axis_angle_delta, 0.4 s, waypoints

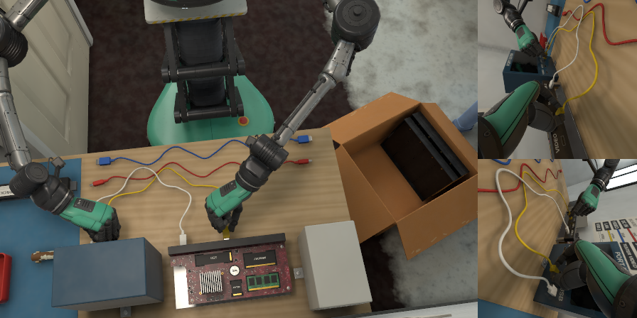R 662 -260 55, 58 2 -81, 4 100 5, 2, tips 14 35 124, 16 58 125, 6 45 62, -10 43 56, -22 42 50. L 665 10 57, 59 -2 -81, -4 100 -5, 3, tips 14 -33 124, 16 -58 125, 7 -45 63, -10 -43 55, -22 -42 51. Base. Camera 883 12 1004, -37 5 -93, 13 99 0

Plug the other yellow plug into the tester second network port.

right position: -0.6 0.1 0.0; rotation: 0.23 -0.94 -0.24 0.1; gripper: 0.0; thumb: 0.2 1.9 -0.7; index: 0.3 -1.8 -0.7; middle: 0.0 0.0 0.1; ring: 0.0 0.0 0.0; little: 0.0 0.0 0.0
left position: 0.1 0.1 -0.1; rotation: 0.29 0.21 0.93 0.1; gripper: 0.0; thumb: 0.3 -2.0 -0.7; index: 0.4 2.0 -0.8; middle: 0.0 0.0 0.0; ring: 0.0 -0.1 0.0; little: 0.0 0.0 0.0
base: 0.0 0.0 0.0
